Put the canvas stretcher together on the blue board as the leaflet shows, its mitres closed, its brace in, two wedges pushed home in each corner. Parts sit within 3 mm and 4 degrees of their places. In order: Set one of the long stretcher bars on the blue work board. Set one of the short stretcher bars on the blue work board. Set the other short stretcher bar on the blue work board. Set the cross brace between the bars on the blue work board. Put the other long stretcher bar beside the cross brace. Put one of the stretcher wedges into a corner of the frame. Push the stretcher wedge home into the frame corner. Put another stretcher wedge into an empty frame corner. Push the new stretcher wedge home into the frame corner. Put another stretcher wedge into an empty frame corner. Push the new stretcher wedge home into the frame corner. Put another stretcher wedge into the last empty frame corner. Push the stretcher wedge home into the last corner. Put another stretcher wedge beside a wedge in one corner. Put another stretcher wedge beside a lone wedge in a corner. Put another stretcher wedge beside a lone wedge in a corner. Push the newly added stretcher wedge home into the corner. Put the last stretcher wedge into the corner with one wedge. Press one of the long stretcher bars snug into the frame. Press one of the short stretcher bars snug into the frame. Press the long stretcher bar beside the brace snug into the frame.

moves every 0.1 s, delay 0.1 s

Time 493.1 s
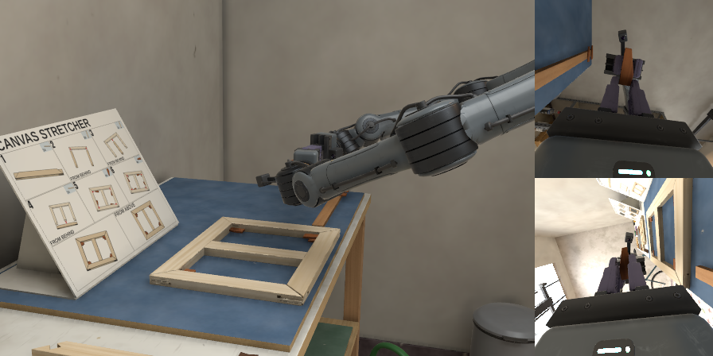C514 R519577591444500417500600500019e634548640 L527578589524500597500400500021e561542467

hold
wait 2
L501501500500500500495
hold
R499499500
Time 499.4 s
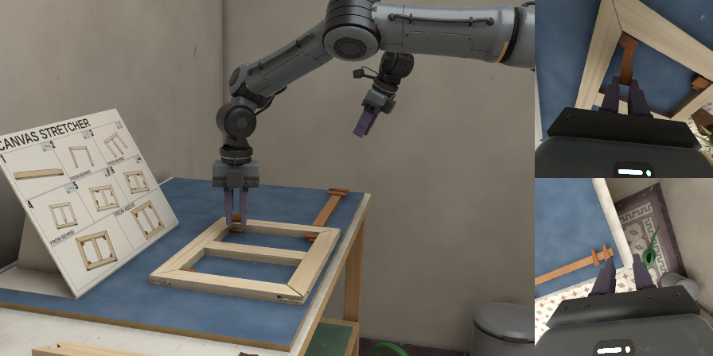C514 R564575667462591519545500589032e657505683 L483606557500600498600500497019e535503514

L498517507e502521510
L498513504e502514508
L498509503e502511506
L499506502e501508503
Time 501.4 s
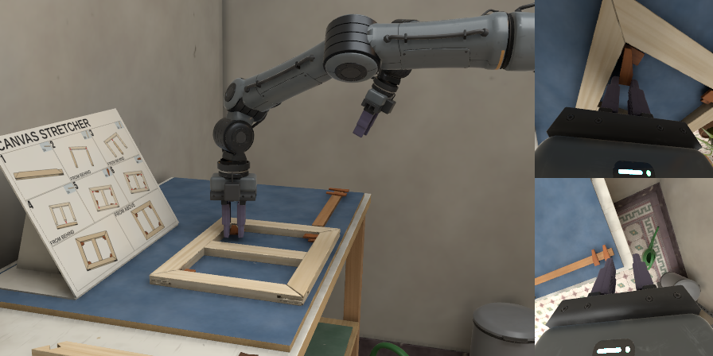C514 R564575667462591519545500589032e657505683 L482612559500600498600500497019e536512519

L501501503
L501501503e501505501
L500500503e501506502
L500500502
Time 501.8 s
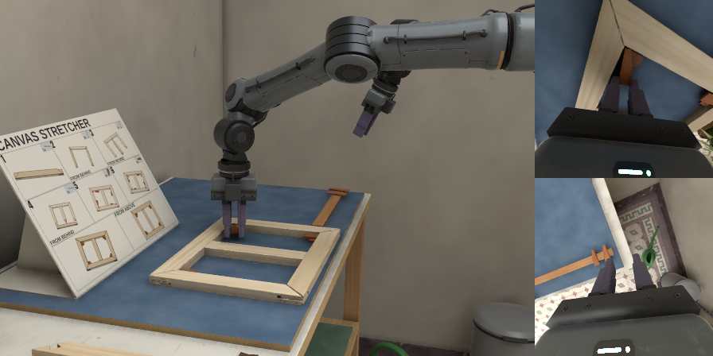C514 R565575667462591519546500589032e657505683 L482613561500600498600500498019e536514520

hold
L500501501
L501501501
hold
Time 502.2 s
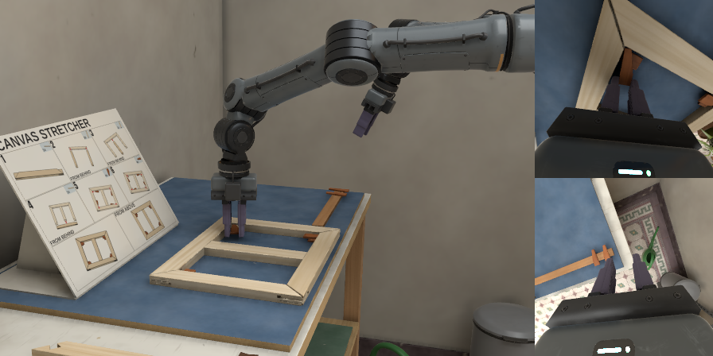C514 R564575667462591519545500589032e657505683 L482613561500600498600500498019e537514520

L500500501
L500500502
hold
L500501501
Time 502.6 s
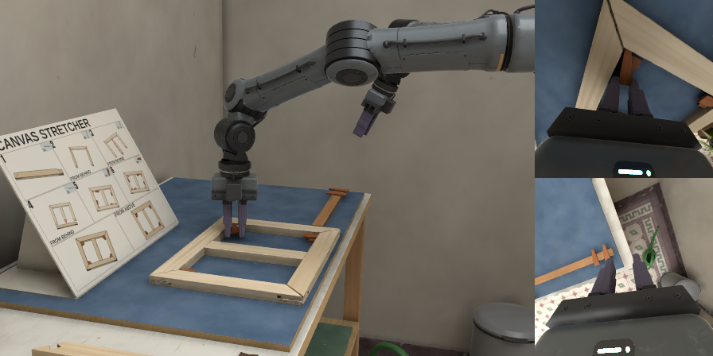C514 R564575667462591519545500589032e657505683 L483613562500600498600500498019e537514520

L500501501
hold
L501501501
L501501501
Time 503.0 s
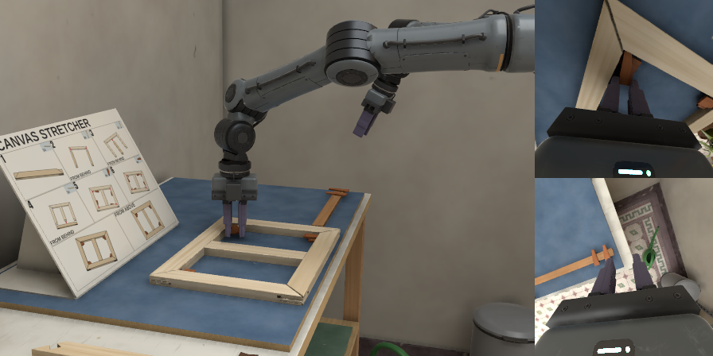C514 R564575667462591519545500589032e657505683 L483613562500600499600500498019e537514521

L501501501499500500500
L501501501
L501501502
L501501503
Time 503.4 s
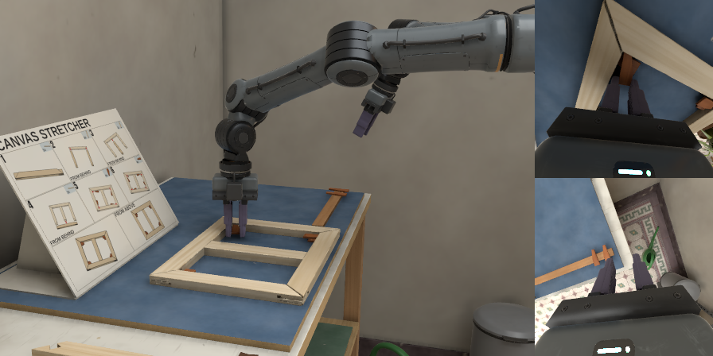C514 R564575667462591519545500589032e657505683 L483613563500600498600500498019e537514522

L501501503
hold
hold
hold
L500501500500500500510
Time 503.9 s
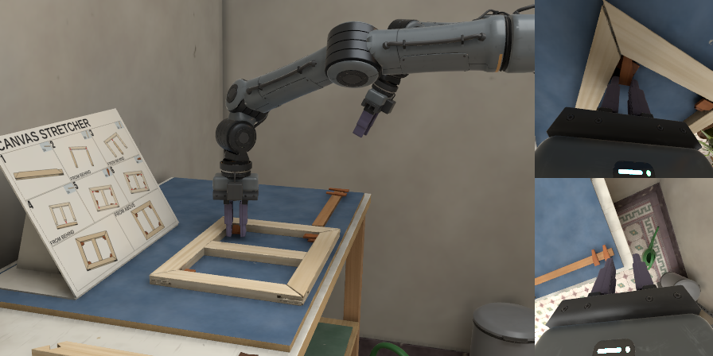C514 R564575667462591519545500589032e657505683 L483613564500600498600500498019e537515523

L500501500500500500505
hold
hold
hold
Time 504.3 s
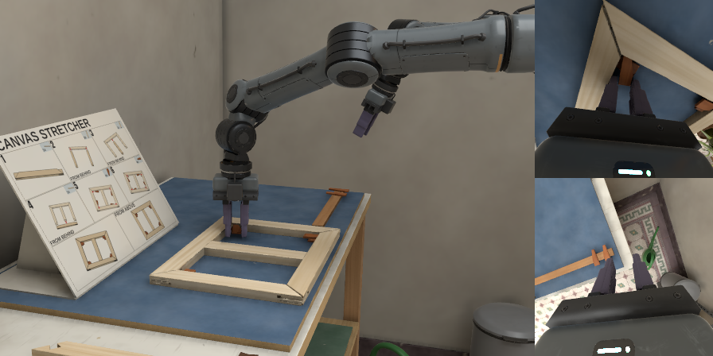C514 R564575667462591519545500589032e657505683 L483614564500600498600500498030e537515523

hold
hold
hold
L501496497
L501490491
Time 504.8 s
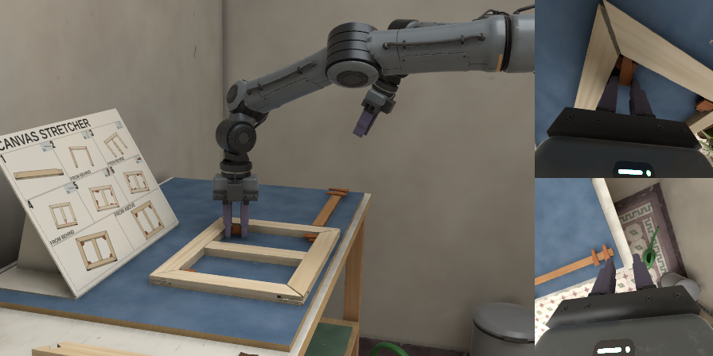C514 R565575667462591519545500589032e657505683 L483614564500600498600500498024e537514522

L503486491500496500500
L507483499500489501500
L511486508500479501540
L512494513501468500540
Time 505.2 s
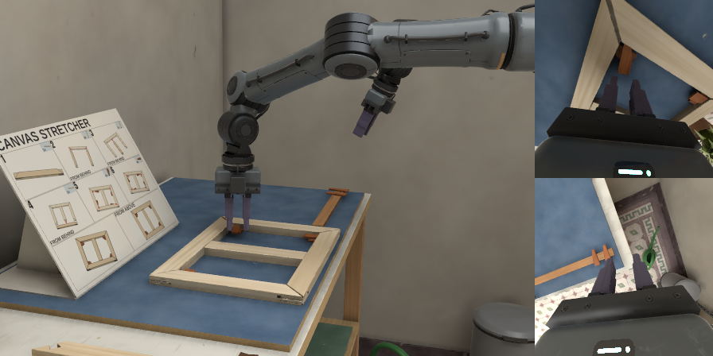C514 R564575667462591519545500589032e657505683 L485608561500600498600501505024e535510516

L511500515501462500540
L511501515501460500540
L511501516501460500540
L510501516500460500540e503502508
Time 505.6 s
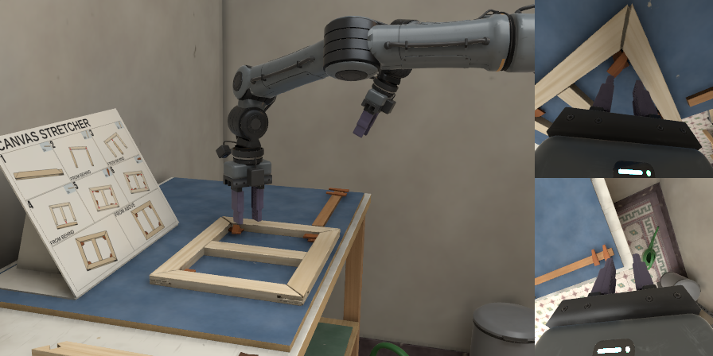C514 R565575667462591519546500589032e657505683 L490607567500600499583501556042e536512516

L510503515500462500537e503503508
L509506513500466501500e502503508
L506512509500475500500e503504508
L502518504501489500500e501509506
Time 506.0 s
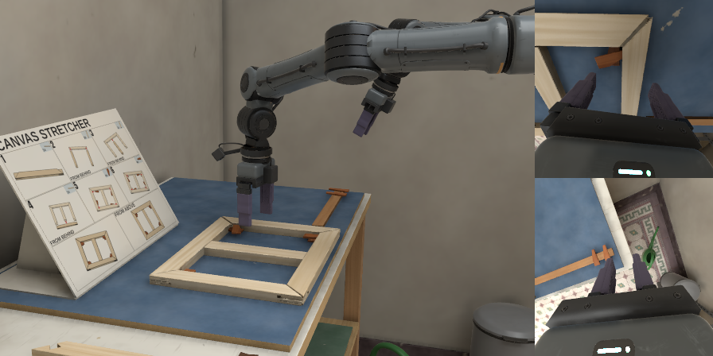C514 R564575667462591519545500589032e657505683 L495609575500600500535501594094e537515521

L497515501
L491508503500500500500
L489504504
L490501504
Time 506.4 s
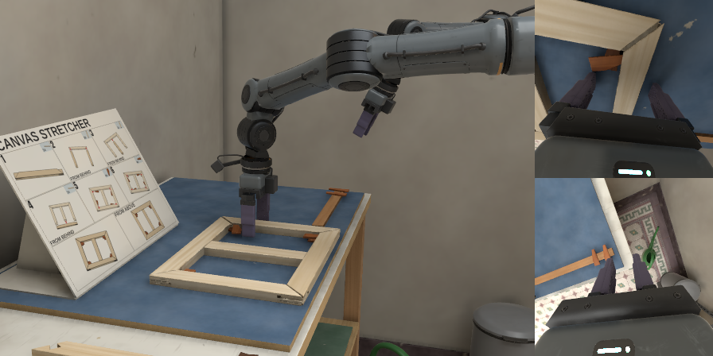C514 R564575667462591519545500589032e657505683 L493614575500600500529500596094e538517524

L493500500
L497500495
L499500491
L498500490
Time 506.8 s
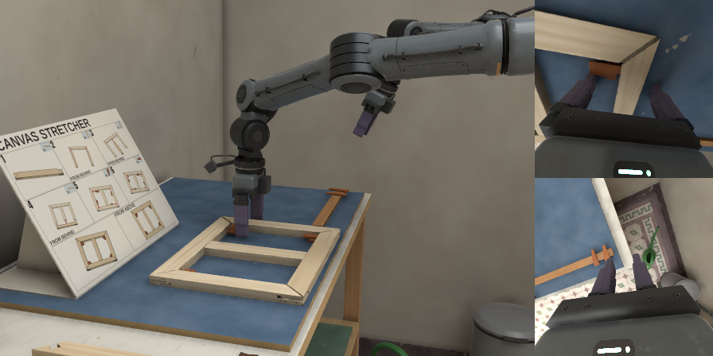C514 R564575667462591519545500589032e657505683 L490614575500600500529500596094e539518526

L496500493
L493500499
L491500502
L490500504
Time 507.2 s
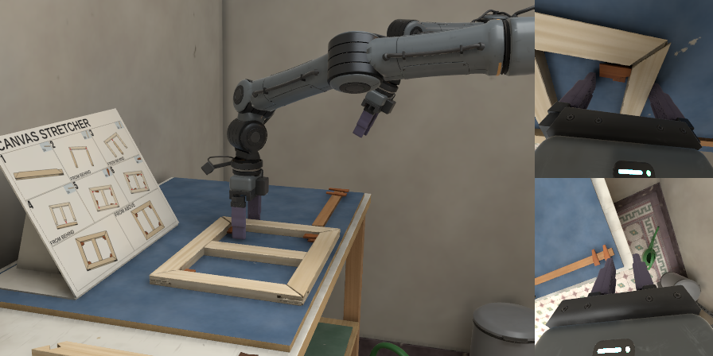C514 R564575667462591519545500589032e657505683 L488614573500600500529500596094e540519528

L492500503
hold
hold
hold
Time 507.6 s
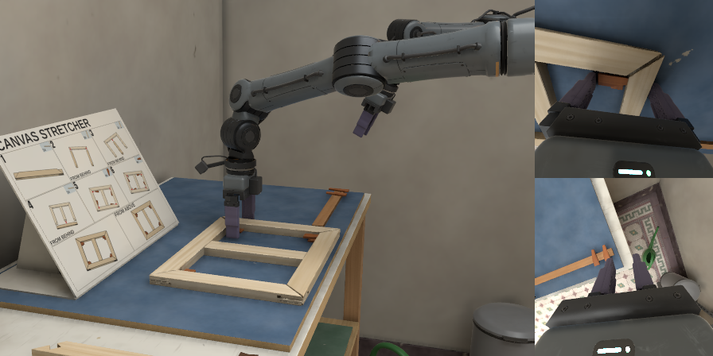C514 R565575667462591519546500589032e657505683 L485614574500600500529500596094e542520532

hold
hold
L499499501500500500496
L498499502
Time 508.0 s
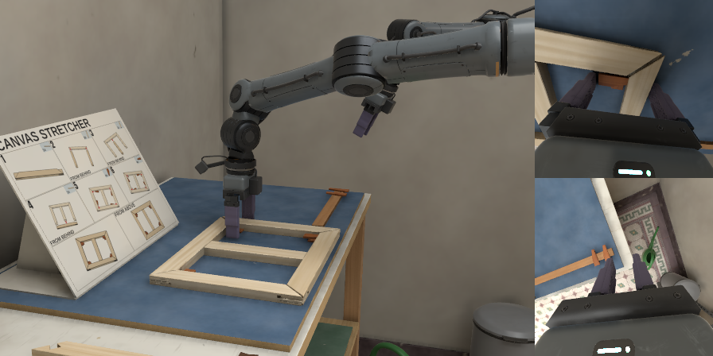C514 R564575667462591519545500589032e657505683 L485614574500600500529500596094e542520533

L498500503500499500495
L498500503
L498500502500499500495
L497500502
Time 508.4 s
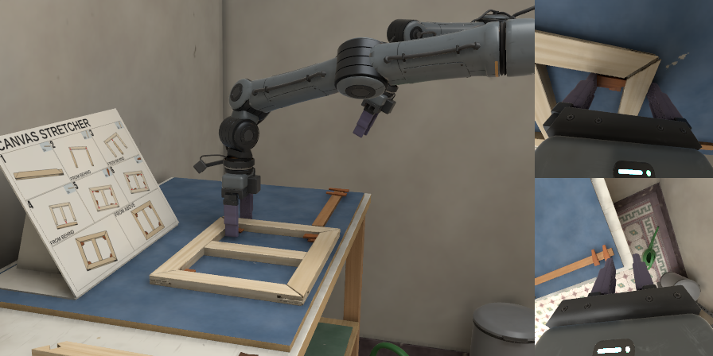C514 R565575667462591519546500589032e657505683 L484614575500600500528500596084e543521536

L498500501500500500495
hold
L500500500500500500497
L500500500500500500495
